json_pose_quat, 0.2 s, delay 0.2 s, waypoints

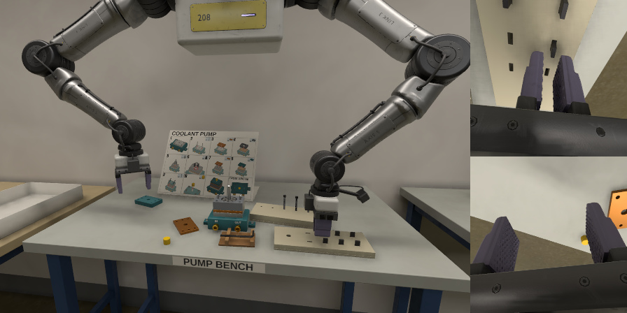R 119 -301 990, 0 0 -100, -57 82 0, 72. L 191 261 914, 0 0 -100, 100 -5 0, 15. Base. Camera 817 111 1240, -97 -13 -21, -13 99 -1
{"right": {"position": [0.119, -0.301, 0.990], "rotation": [0.002, -0.299, 0.954, -0.001], "gripper": 0.072}, "left": {"position": [0.191, 0.261, 0.914], "rotation": [0.000, 0.724, 0.690, -0.002], "gripper": 0.015}, "base": [0.000, 0.000, 0.000]}

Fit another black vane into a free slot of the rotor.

{"right": {"position": [0.120, -0.300, 0.990], "rotation": [0.002, -0.305, 0.952, -0.001]}, "left": {"position": [0.193, 0.261, 0.906], "rotation": [0.000, 0.723, 0.691, -0.002]}}
